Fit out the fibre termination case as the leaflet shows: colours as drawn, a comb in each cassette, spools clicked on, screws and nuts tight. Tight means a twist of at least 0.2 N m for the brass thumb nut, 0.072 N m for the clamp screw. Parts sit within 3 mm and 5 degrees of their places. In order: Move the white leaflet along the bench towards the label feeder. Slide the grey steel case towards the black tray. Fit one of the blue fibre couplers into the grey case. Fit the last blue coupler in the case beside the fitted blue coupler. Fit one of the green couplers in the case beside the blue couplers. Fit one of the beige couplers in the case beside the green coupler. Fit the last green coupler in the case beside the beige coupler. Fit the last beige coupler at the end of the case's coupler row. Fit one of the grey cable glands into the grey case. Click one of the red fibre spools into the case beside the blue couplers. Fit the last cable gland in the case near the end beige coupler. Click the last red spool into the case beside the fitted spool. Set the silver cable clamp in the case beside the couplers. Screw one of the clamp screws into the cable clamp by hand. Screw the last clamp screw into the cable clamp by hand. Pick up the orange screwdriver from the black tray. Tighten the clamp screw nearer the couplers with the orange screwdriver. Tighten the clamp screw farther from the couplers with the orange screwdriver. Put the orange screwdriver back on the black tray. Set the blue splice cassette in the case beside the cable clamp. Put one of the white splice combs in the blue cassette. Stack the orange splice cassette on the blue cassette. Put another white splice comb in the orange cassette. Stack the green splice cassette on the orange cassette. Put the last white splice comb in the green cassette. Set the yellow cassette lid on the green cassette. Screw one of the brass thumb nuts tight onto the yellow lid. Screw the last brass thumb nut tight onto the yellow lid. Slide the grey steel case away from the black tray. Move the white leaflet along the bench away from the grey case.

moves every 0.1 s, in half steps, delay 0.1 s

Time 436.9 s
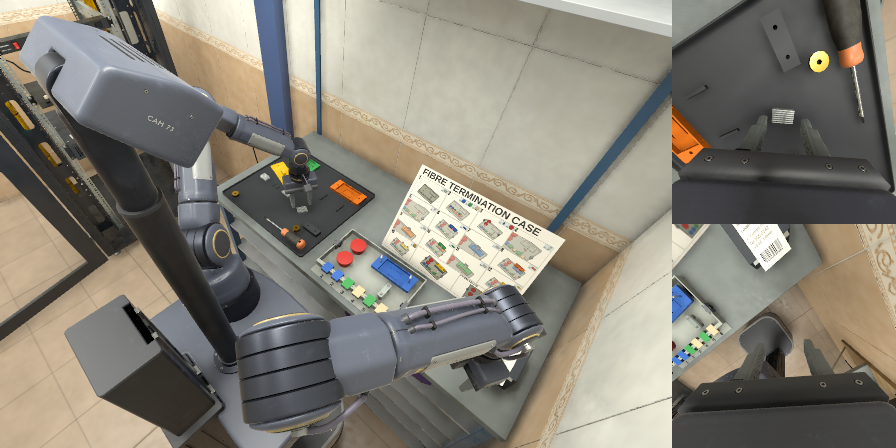C549 R561662302500600501528500404056e490580277 L474714460500600500404500472048e413609441

L499530499500502500483
L499516499
hold
hold
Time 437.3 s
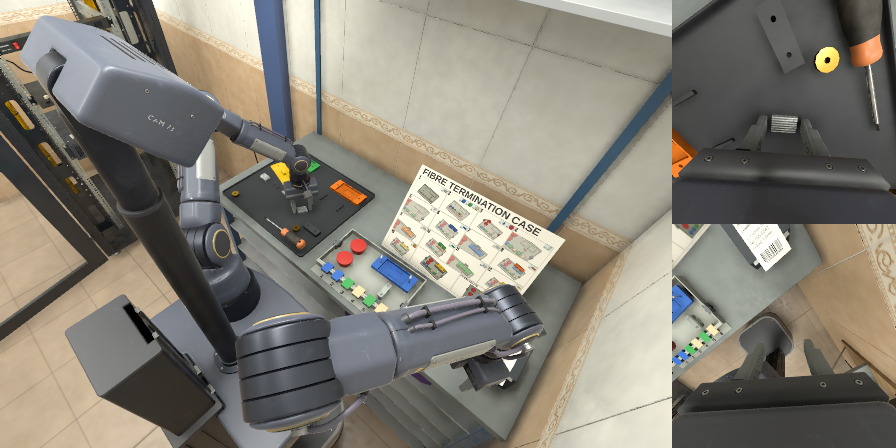C549 R561662302500600500528500404056e490580277 L474720461500600500404500473048e415613443

hold
hold
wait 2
L499474499e489492494
L500444497
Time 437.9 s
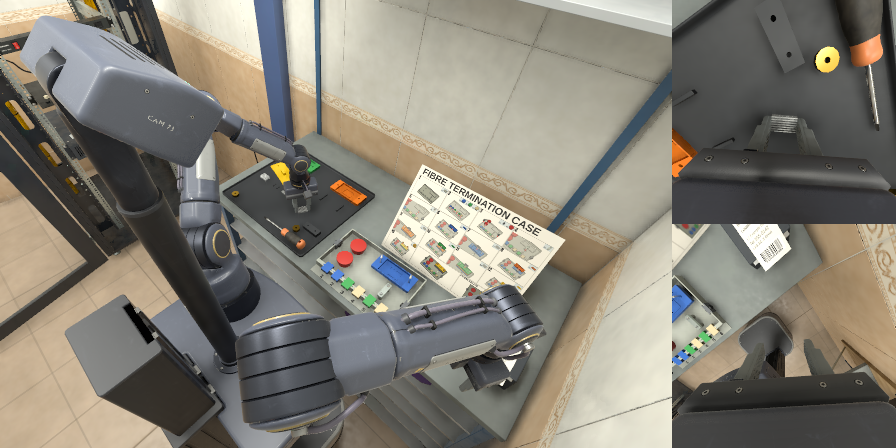C549 R561662302500600500528500404056e490580277 L474720461500600500404500473035e415613443

L509420489500504500500
L523412478500510500500
L547436457500518500500
L570468434500526500500
